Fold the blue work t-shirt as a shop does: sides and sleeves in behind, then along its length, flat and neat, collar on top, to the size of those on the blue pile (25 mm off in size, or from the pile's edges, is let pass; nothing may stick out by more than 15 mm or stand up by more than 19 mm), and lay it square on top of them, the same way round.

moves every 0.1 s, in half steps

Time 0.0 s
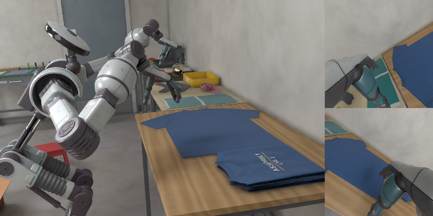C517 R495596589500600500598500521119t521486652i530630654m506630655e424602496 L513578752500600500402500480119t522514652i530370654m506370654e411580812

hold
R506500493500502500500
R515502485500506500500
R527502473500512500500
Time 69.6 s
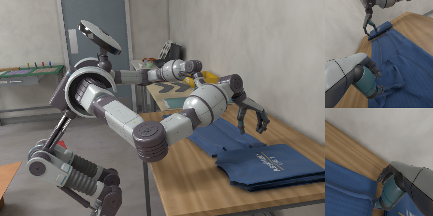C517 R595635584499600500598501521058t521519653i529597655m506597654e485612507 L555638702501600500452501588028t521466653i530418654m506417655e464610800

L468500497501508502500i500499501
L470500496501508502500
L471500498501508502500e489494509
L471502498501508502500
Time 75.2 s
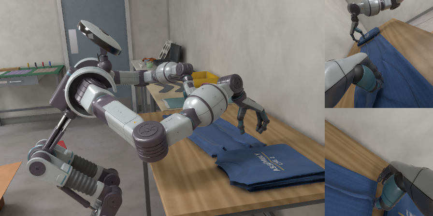C517 R595635584499600500598501521058t521519653i529597655m506597654e485612507 L537641695500600500463500593000t522453654i531436655m504440653e458612803

L497500497
L493500494
L490500491
L487500490
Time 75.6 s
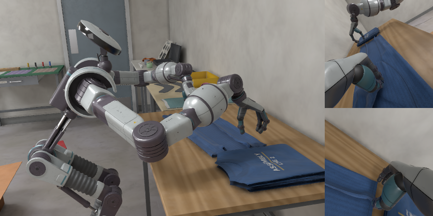C517 R595635584499600500598501521058t521519653i529597655m506597654e485612507 L535641694500600500463500593000t522453654i531436655m504440653e458612803

L484500489
L484500488
L481498487
L481500487
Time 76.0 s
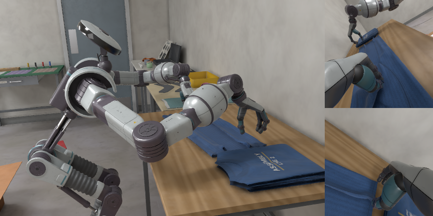C517 R595635584499600500598501521058t521519653i529597655m506597654e485612507 L532641691500600500463500593000t522453654i531436655m504440653e458612803

L484502488e500494500
L483504486
L484504488
L484508488
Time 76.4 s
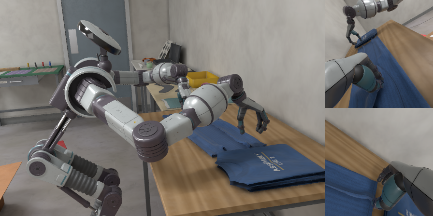C517 R595635584499600500598501521058t521519653i529597655m506597654e485612507 L528642688500600500463500593000t522453654i531436655m504440653e457612803

L484510489
L487510490
L490508493
L493506494
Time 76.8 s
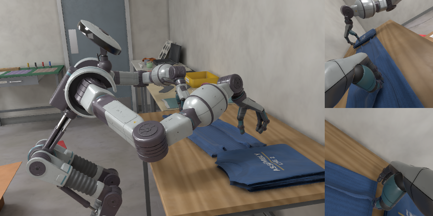C517 R595635584499600500598501521058t521519653i529597655m506597654e485612507 L525644687500600500463500593000t522453654i531436655m504440653e457613803

hold
L499500498
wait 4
L498504501
L497508499
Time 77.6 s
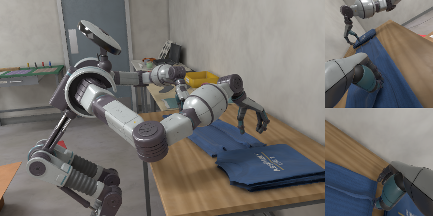C517 R595635584499600500598501521058t521519653i529597655m506597654e485612507 L525644686500600500463500593000t522453654i531436655m504440653e457613803

L497510497
L497514497
L497516497
L497516499
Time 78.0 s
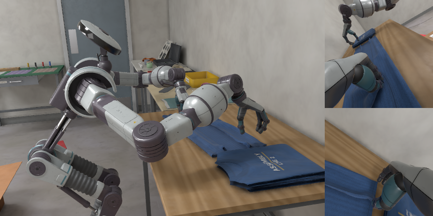C517 R595635584499600500598501521058t521519653i529597655m506597654e485612507 L524647686500600500463500593000t522453654i531436655m504441653e456615803

L497512499
L497508499
hold
L500502500
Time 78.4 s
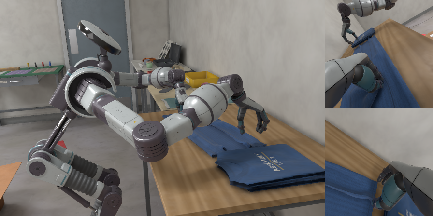C517 R595635584499600500598501521058t521519653i529597655m506597654e485612507 L524649685500600500463500593000t522453654i531436655m504441653e456616803

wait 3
Lt504461482m502508495
Lt503471488i498519492m502502498
Lt501494496i499499498m501489501
Lt499512499i498486500m500484501
Lt499517500i496482499m500479501
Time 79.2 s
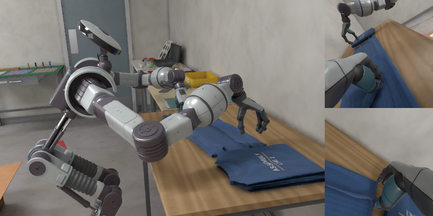C517 R595635584499600500598501521058t521519653i529597655m506597654e485612507 L524649685500600500463500593000t521452652i532433655m505432653e456616803

Lt500520501i497479499m501482501
Lt500509501i499490500m501491501
Lt500502500i500497500
Lt500498500
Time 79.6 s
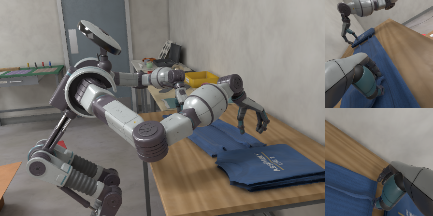C517 R595635584499600500598501521058t521519653i529597655m506597654e485612507 L524649685500600500463500593032t521468653i530416655m506416655e456616803

hold
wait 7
L500494500
L500486500
L500478500
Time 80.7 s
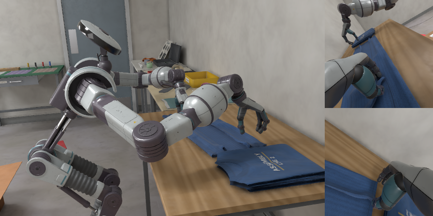C517 R595635584499600500598501521058t521519653i529597655m506597654e485612507 L524648685500600500463500593031t521467653i530416654m506416655e456615803

L500474500
L500470500
L501470497e509480500
L500472496
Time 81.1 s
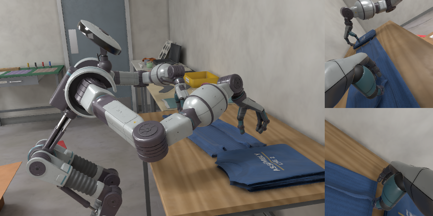C517 R595635584499600500598501521058t521519653i529597655m506597654e485612507 L524642685500600500463500593031t521467653i530416654m506416655e458612803

L502472495
L504474489500502500500
L508476483
L509478476500502500500
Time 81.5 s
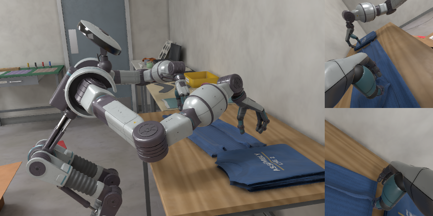C517 R595635584499600500598501521058t521519653i529597655m506597654e485612507 L525636683500600500464500593031t521467653i530416654m506416655e461610802

L509480472500504500500
L510482469
L511484471
L509488476
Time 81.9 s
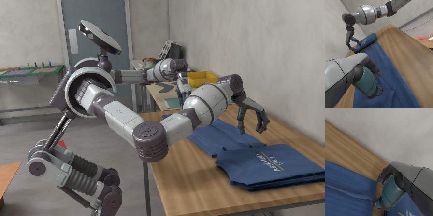C517 R595635584499600500598501521058t521519653i529597655m506597654e485612507 L527632677500600500466500594031t521467653i530416654m506416655e468608797

L505494482500502500500
L502498490
hold
hold
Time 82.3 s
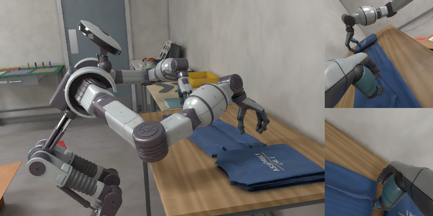C517 R595635584499600500598501521058t521519653i529597655m506597654e485612507 L528631674500600500467500594031t521467653i530416654m506416655e470608795

R497494499500498500500t500501500i500498500m500499500 L500500500
R496488500t500505500i500495500m500495500
R495480498500496500500t500508500i500491500m500492500
R492474497500494500500t500511500i500489500m500490500
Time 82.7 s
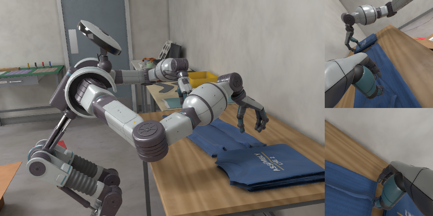C517 R595632584499600500597501522050t521522653i529593655m506593654e485611507 L528631674500600500466500594031t521467653i530416654m506416655e470608795

R489470496500492500500t500511500i500494500m500489500
R489468496500492500500t500504500i500494500m500495500
R490468498500492500500t500503500i500496500m500496500
R492472497500494500500t500499500i500498500m500499500
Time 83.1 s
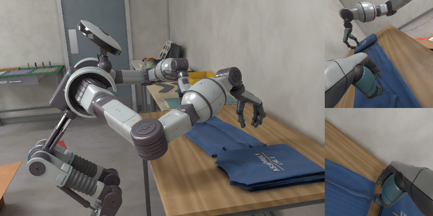C517 R593626583500600500596500528033t522531653i529584655m506584654e484609506 L528631674500600500467500594031t521467653i530416654m506416655e470608795

R493478499501494502500t500505499i500496499m500497500
R495484498t500502500i500499500m500499500
R497492499500498500500t500504499i500497499
Rt500500501i500501500
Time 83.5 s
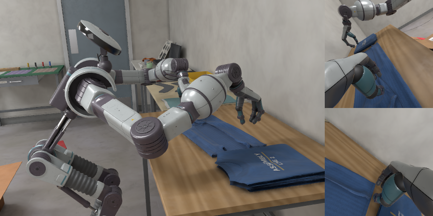C517 R591622582499600500595501531028t522534653i529581655m506582654e484608506 L528631674500600500466500594031t521467653i530416654m506416655e470608795

hold
Rt500499500
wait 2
R500502504503500501500
R497504508505500502500
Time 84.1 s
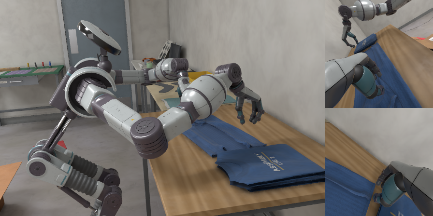C517 R591622583499600501595501531028t522533653i529582654m506582654e484608506 L528631674500600500466500594031t521467653i530416654m506416655e470608795

R496504511506498504500
R496504515509498505500e500498500
R494506520511498506500e497496497
R493506523513496505500e497498497
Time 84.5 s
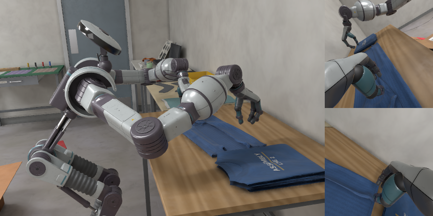C517 R590623586496600507595502532028t522533653i529582654m506582654e484608506 L528631674500600500467500594031t521467653i530416654m506416655e470608795

R490506526517496508500e497502497
R489506529519498509500e497504499
R488506532522498510500e497502499
R485504535523496512500e497500497
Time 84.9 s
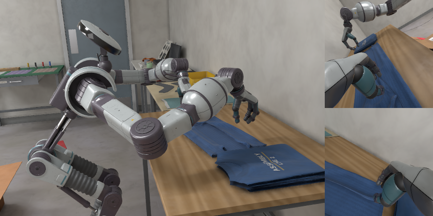C517 R587625593489597520594503535028t522533653i529582654m506582654e484608505 L528631674500600500467500594031t521467653i530416654m506416655e470608795

R484502538525498513500e497500497
R484500538528498514500e497502499
R482498539531498515500e495504498
R483492540533500516500e494502496
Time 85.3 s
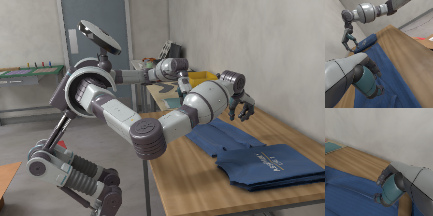C517 R583624602479590538593506538028t522533653i529582654m506582654e483609505 L528631674500600500467500594031t521467653i530416654m506416655e470608795

R485488540534502518500e494502496
R487484539535502520500e497504499
R487482539538504521500e494502496
R489476535541506523500e494502496
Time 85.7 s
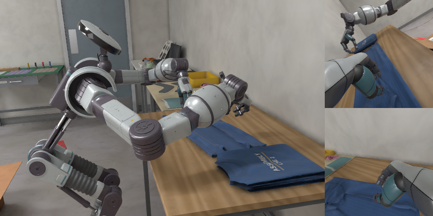C517 R579620612468573560592509538028t522533653i529582654m506582654e482609504 L528631674500600500466500594031t521467653i530416654m506416655e470608795

R494470531542508525500e494504496
R499466527542508525500e495504498
R503462523544510526500e495504498
R510458517545512528500e494502496
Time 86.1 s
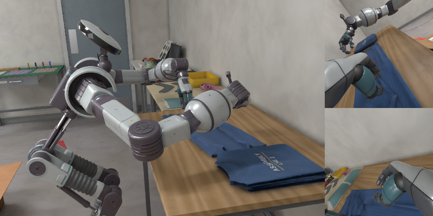C517 R579611619461544581592515536028t522533653i529582654m506582654e481610504 L528631674500600500467500594031t521467653i530416654m506416655e470608795

R517460508545514533500e494504496
R526458499546516534500e491504495
R532460493546518534500e491502495
R539462485547520536500e491504495
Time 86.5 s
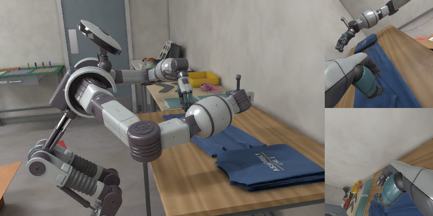C517 R584601620465506594591526532029t522533653i529582654m506582654e480610503 L528631674500600500467500594031t521467653i530416654m506416655e470608795

R548466474547522538500e491504495
R554472465546522541500e492506497
R559478456545524541500e491502495
R564488447545524543500e491504495
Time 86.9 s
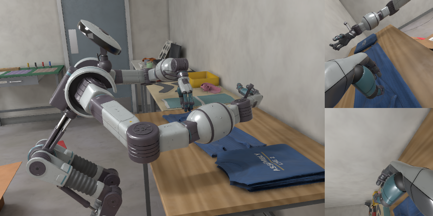C517 R596593613485466593586542529029t522533653i529582654m506582654e479611503 L528631674500600500466500594031t521467653i530416654m506416655e470608795

R568498441546526545500e491504495
R572506435546528550500e491504495
R575510427549532557500e489502494
R572506426554534563500e488498492
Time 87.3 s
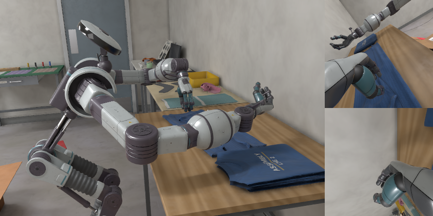C517 R613592598521437575572562531029t522533653i529582654m506582654e477611502 L528631674500600500467500594031t521467653i530416654m506416655e470608795

R560500434558534566500
R544502446555534565500
R529508452554532563500
R517520455554530562500
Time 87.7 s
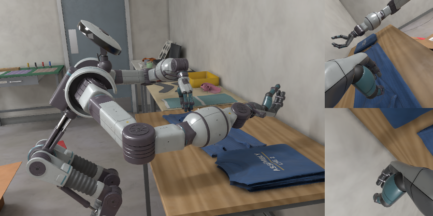C517 R626593583567435536548575545029t522533653i529582654m506582654e475610500 L528631674500600500466500594031t521467653i530416654m506416655e470608795

R511538460554530562500e494498496
R509556465553532560500e500500500
R508568473553532560500e510506507
R505570482555532561500
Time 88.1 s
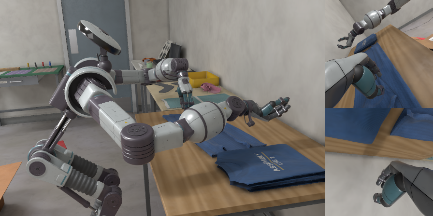C517 R629606573594466497527570566029t522533653i529582654m506582654e475611500 L528631674500600500466500594031t521467653i530416654m506416655e470608795

R506558493558532562500
R505536507558528557500e540500526
R503514523554522553500e542488525
R498506529549516551500e543488527
